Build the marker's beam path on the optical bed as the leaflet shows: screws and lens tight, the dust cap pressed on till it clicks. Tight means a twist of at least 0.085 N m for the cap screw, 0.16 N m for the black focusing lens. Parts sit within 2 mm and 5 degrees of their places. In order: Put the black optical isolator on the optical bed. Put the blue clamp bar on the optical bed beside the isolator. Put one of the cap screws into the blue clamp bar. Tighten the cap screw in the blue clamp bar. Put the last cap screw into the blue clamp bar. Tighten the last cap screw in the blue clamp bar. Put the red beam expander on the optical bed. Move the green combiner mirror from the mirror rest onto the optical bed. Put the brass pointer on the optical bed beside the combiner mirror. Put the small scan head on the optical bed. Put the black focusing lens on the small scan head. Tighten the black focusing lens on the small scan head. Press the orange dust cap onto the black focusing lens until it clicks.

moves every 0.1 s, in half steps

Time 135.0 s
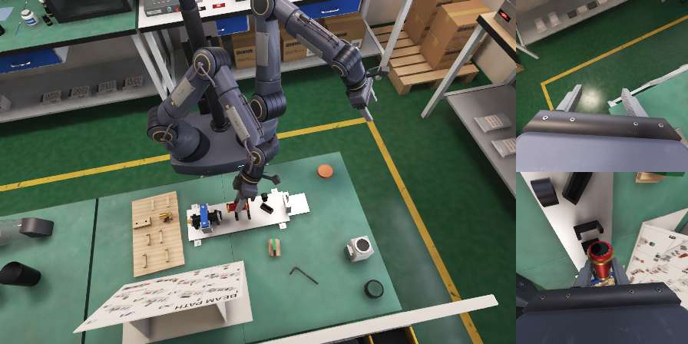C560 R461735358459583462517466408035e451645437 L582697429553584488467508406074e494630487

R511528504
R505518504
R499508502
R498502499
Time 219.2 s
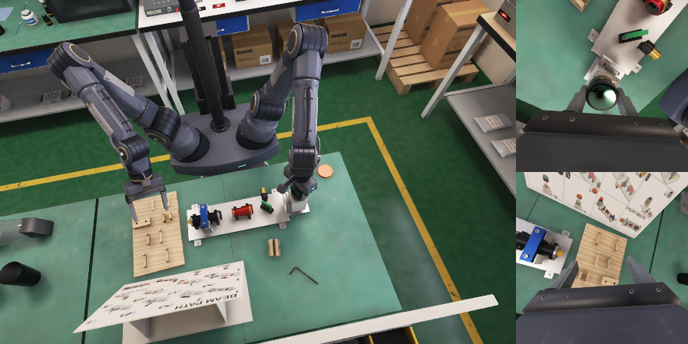C560 R392717345500584445421466449090e348633432 L515731368500600500438500579053e520628433

L496498501500516500500
L496498501500516500500
L496498501500516500500
L496498501499516502500
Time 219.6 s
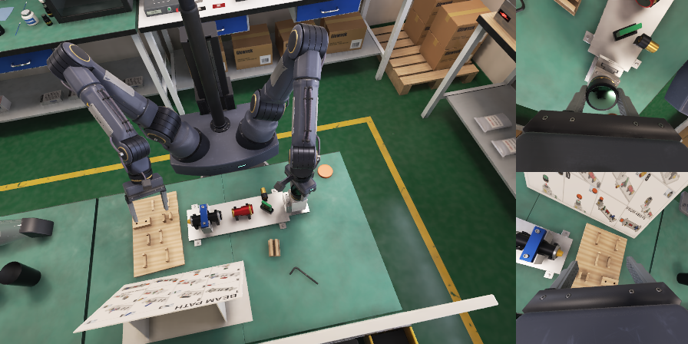C560 R392717345500584445421466449090e348633432 L515731368500600500449500586053e520628433

L496498501499516502500
L496498501500516500500
L496498501500516500500
L496498501500516500500
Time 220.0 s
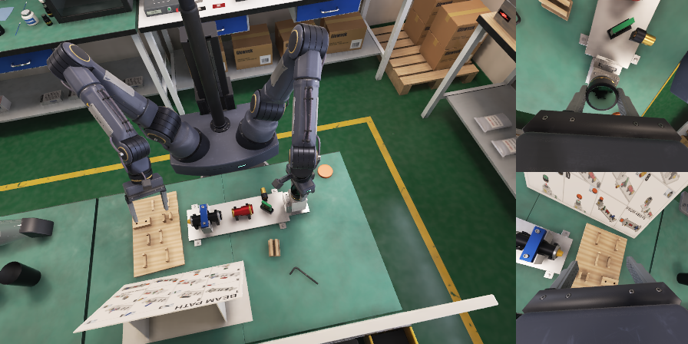C560 R392717345500584445421466449090e348633432 L515731368500600500460500592053e521628433

L496498501500514500500
L496498501499514502500
L496498501499516502500
L496498501500516500500
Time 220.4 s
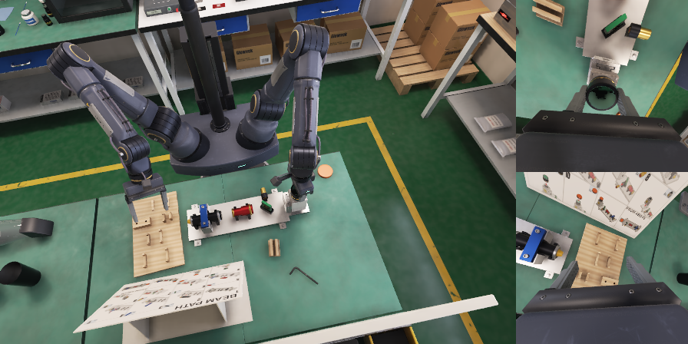C560 R392717345500584445421466449090e348633432 L515731368500600500471500596053e521628433

L496498501500516500500
L496498501500516500500
L496498501499516502500
L496498501499516502500
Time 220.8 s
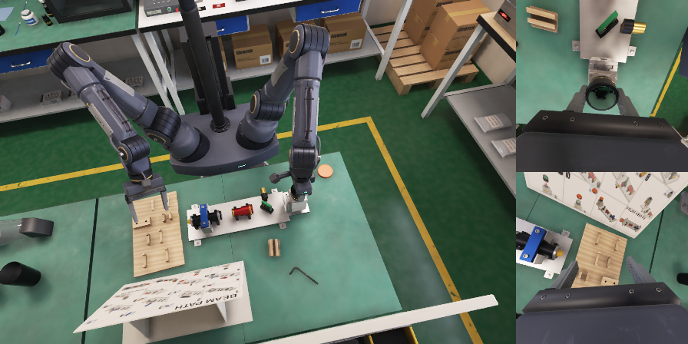C560 R392717345500584445421466449090e348633432 L515731368500600500484500599053e521629433

L496498501500516500500
L496498501500520500500
L496498501500530500500
L496498501499542502500
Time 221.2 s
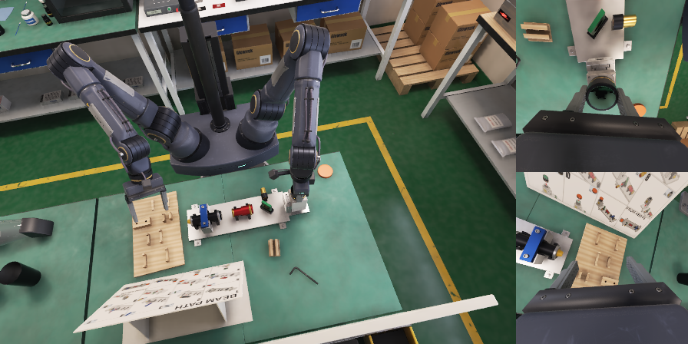C560 R392717345500584445421466449090e348633432 L515731368500600500504500600053e522629433

L495498502499548502500
L495498502500548500500
L499498502500488500500
hold
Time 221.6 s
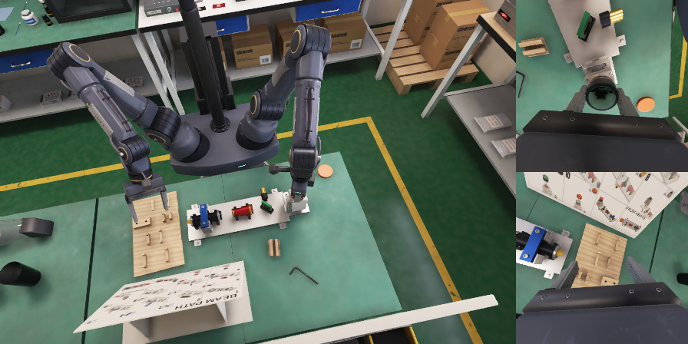C560 R392717345500584445421466449090e348633432 L515731368500600500519500598053e522629433

hold
hold
hold
L497498501500514500500
L497498501500528500500
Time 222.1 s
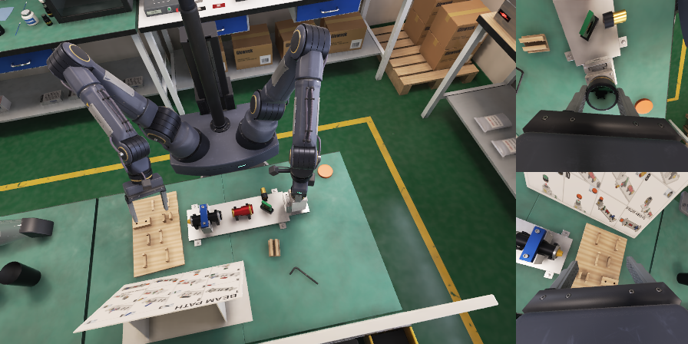C560 R392717345500584445421466449090e348633432 L515731368500600500515500599053e522629433

L499498502500536500500
L499498502501536498500
L497498503501522498500
hold
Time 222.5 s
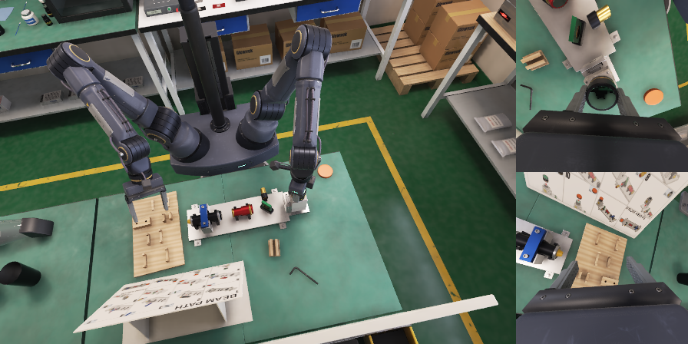C560 R392717345500584445421466449090e348633432 L516731367500600500538500592053e523629433

hold
L499498502500500500500
hold
hold
hold
L499498502500500500514
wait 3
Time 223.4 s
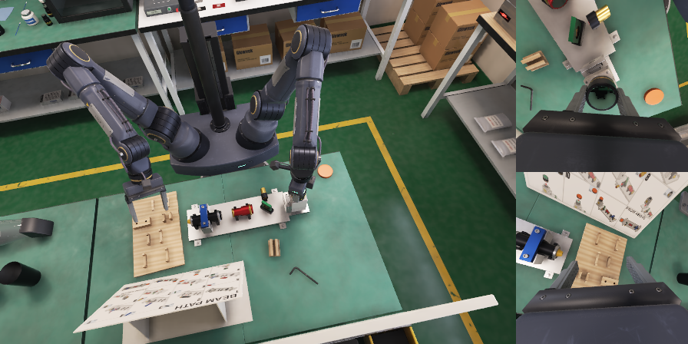C560 R392717345500584445421466449090e348633432 L516731367500600500538500592053e523629433

hold
hold
hold
L499498504
L499496504500502500500
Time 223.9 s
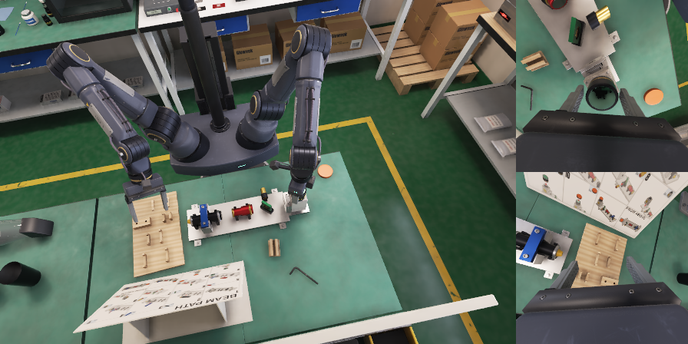C560 R392717345500584445421466449090e348633432 L515730368500600500538500592067e523629433

L499488504
L501480504
L502474507498496499500
L507468511496490501511
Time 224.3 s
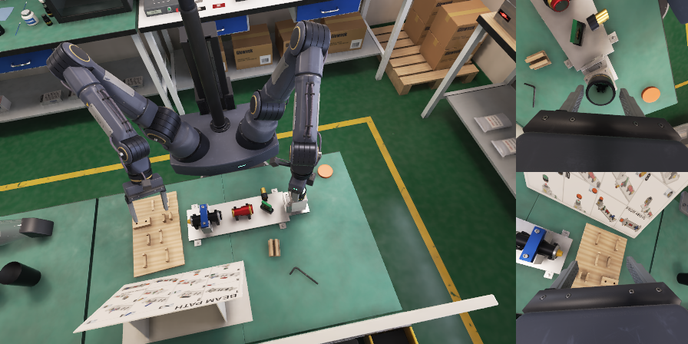C560 R392717345500584445421466449090e348633432 L516726368500600499537501593067e522628436

L514468520492480504500
L524474529490470505500
L531484540487458508500
L536494548483450511500
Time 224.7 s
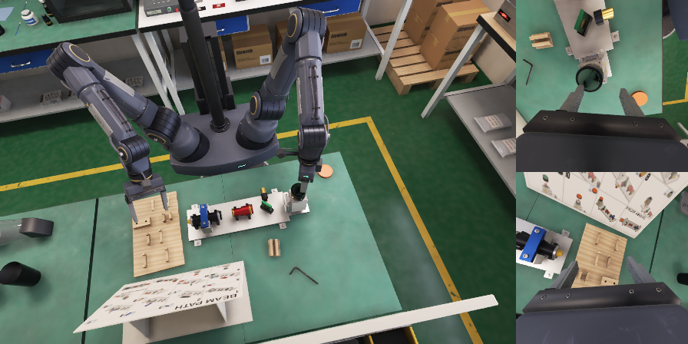C560 R392717345500584445421466449090e348633432 L520722374497600492517509598067e521627448

L541504554482444515500
L546510558483442518500
L546516558485442520500
L544522557484442522500
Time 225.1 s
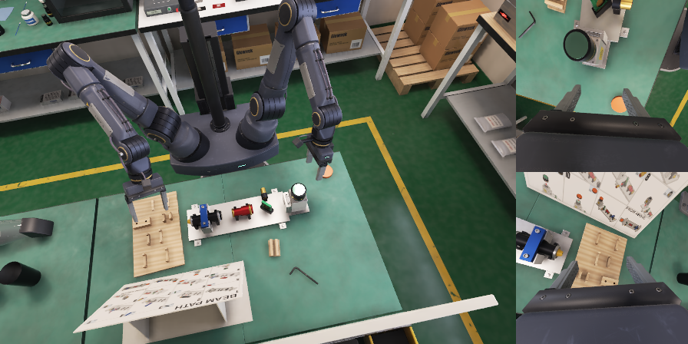C560 R392717345500584445421466449090e348633432 L531724387490596474466521592078e515626464

L544526557485442525500
L545532560486442527500
L544536557488446530500
L544540555489446532500
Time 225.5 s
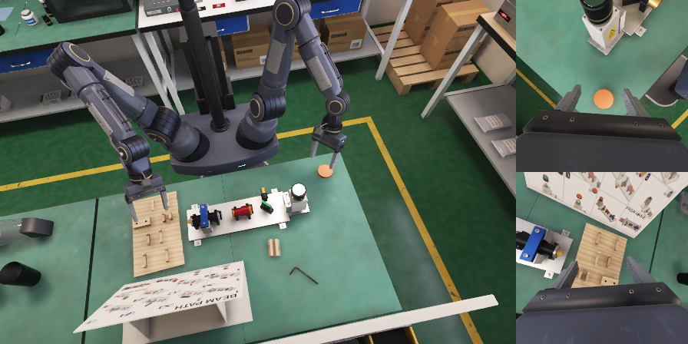C560 R392717345500584445421466449090e348633432 L541732400484590458427518566078e512626467

L540542550492452531500
L536544544492458529500
L529540533493466525500
L521534520494474517500
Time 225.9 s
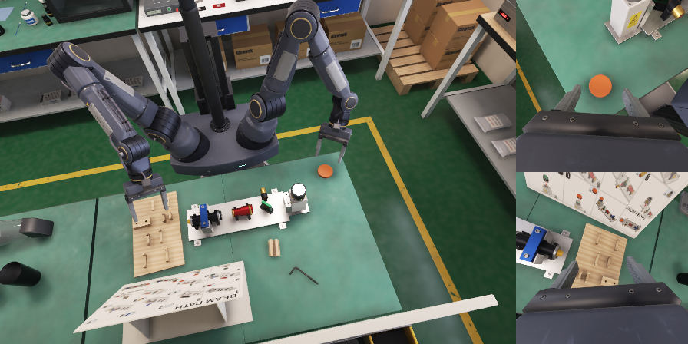C560 R392717345500584445421466449090e348633432 L548741408480583448409503540078e519626455

L511526510497484509500
L503516503498492506500
L500508500
hold
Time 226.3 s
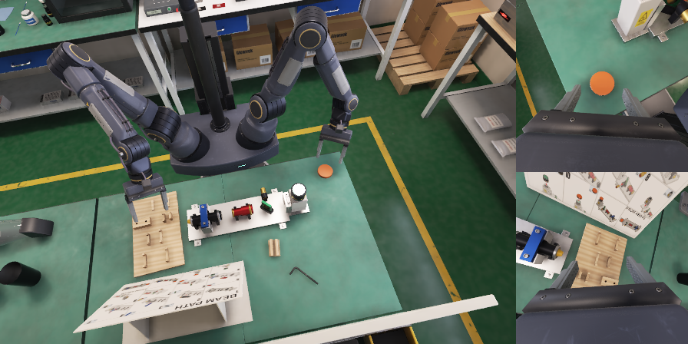C560 R392717345500584445421466449090e348633432 L549744409480582446406500535078e524628448

hold
hold
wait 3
L498504499
L497508497
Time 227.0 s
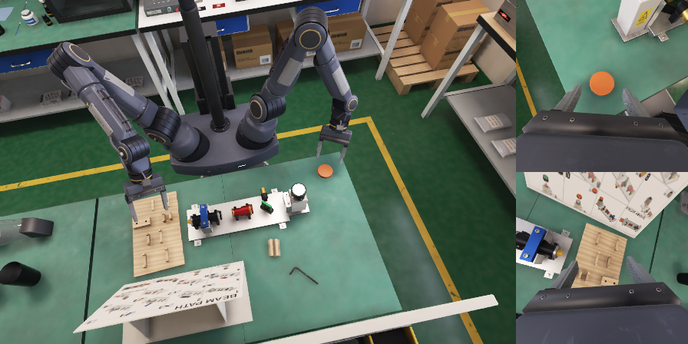C560 R392717345500584445421466449090e348633432 L549745409480582446406501535078e524628447

L495518490502500501500
L493528483
L491536478500498500500
L490538480
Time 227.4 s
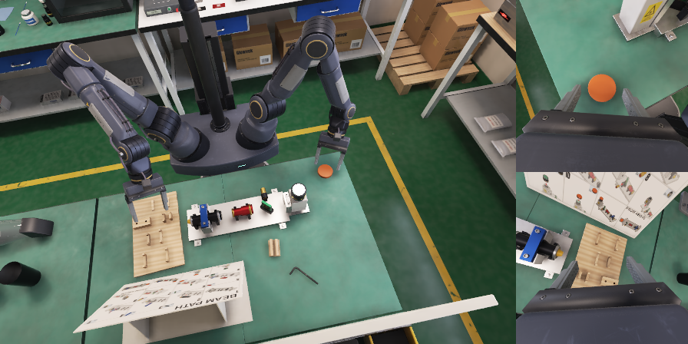C560 R392717345500584445421466449090e348633432 L547752405480582446406500534078e529631441

L491530482
L494520487
L496510494
L496504499
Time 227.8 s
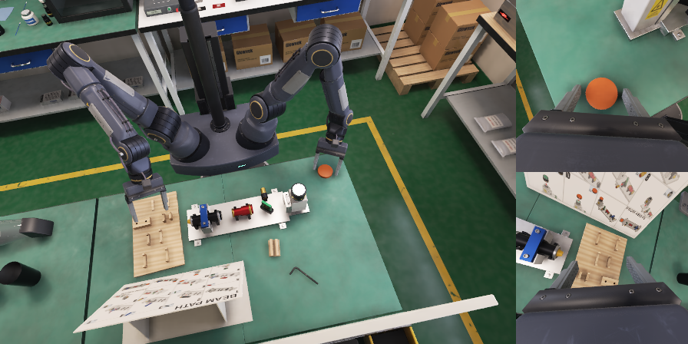C560 R392717345500584445421466449090e348633432 L546756402481582446406500534078e533633435

hold
hold
L500498500500500500460
L500498500500500500460
L499498502500500500460
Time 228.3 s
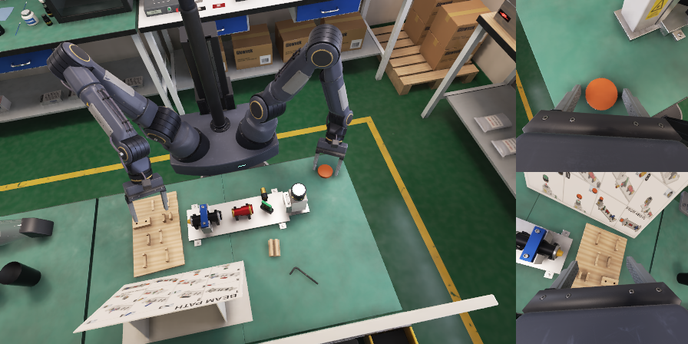C560 R392717345500584445421466449090e348633432 L546756402481582446406500534073e533634435

L499500502500500500460
L499500502500500500460
L500500500500500500490
L500500500500500500490
L499500502500500500490
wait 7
L500498500
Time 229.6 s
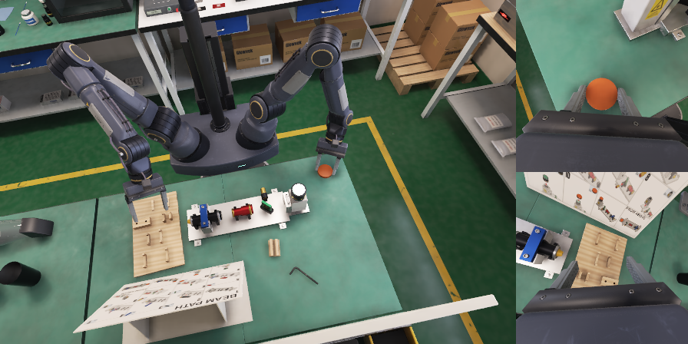C560 R392717345500584445421466449090e348633432 L546756402480582446406500534058e533634435

L500496500
L498490499
L498480499
L495466496500502500500
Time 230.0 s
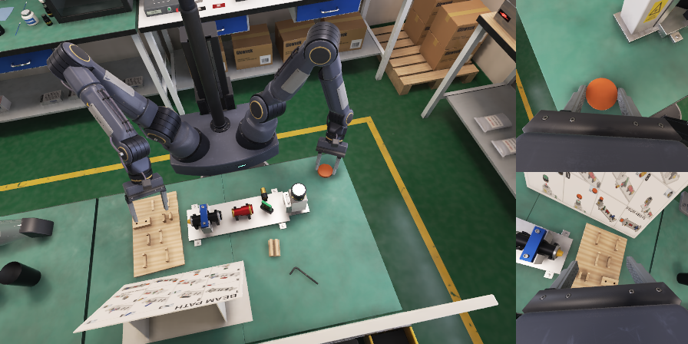C560 R392717345500584445421466449090e348633432 L546754402480582447406500534058e531632437

L490454492500504500500
L482442483500506500500
L476430477500508500500
L471422469500512500500
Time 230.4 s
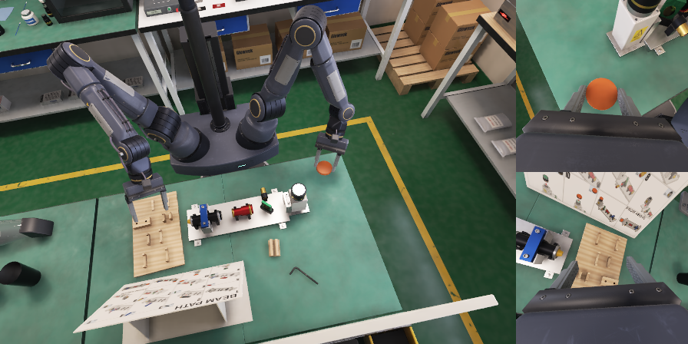C560 R392717345500584445421466449090e348633432 L543742398478582448408500538058e521627451

L464418462502514501500
L459420459502516501500
L457426453500516500500
L450434447500518500500
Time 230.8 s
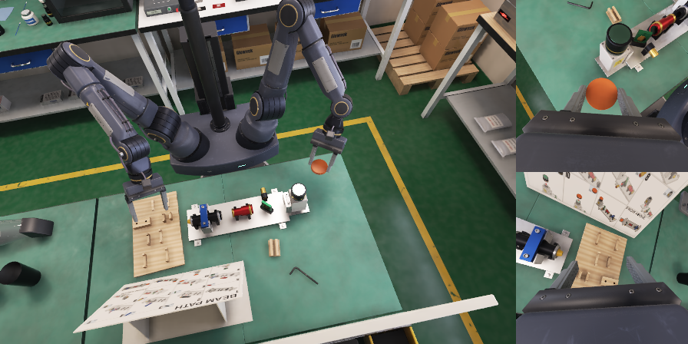C560 R392717345500584445421466449090e348633432 L534724389473583451413500549058e514626467

L445444443499520502500
L442460440499522502500
L443476438497522501500
L447494444497518501500
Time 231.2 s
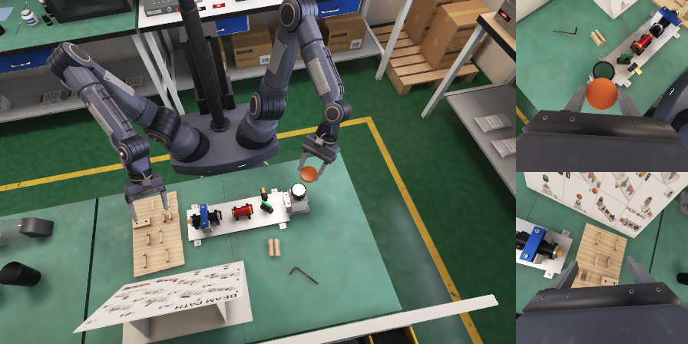C560 R392717345500584445421466449090e348633432 L522715375465583456422500562058e517626463

L455508453497516501500
L467516466497512501500
L480520478499508502500
L491518490
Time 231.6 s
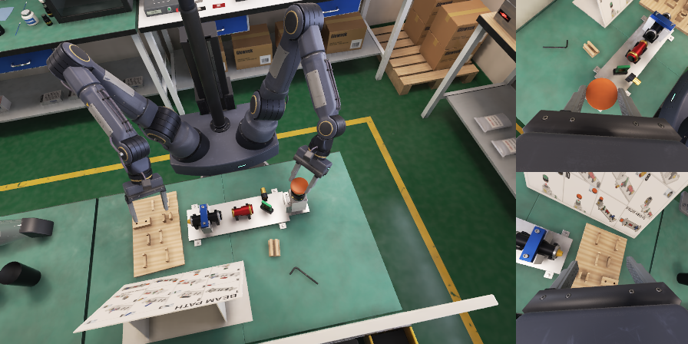C560 R392717345500584445421466449090e348633432 L514719367460582459428500570058e519626453

L495514496
L499508502498500499500
hold
L499500502
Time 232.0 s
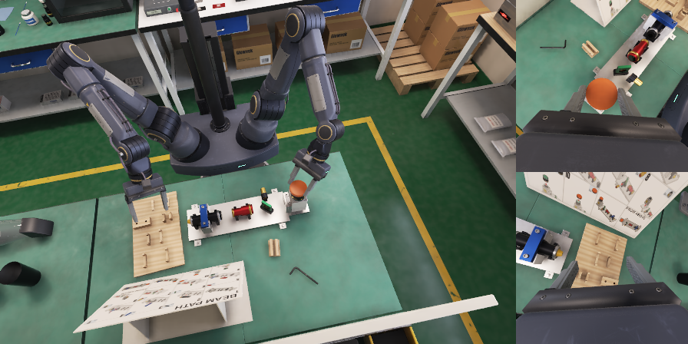C560 R392717345500584445421466449090e348633432 L514721367460582459428500570058e520626451

hold
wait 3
L501498503
L503500503
L503506503497500501500
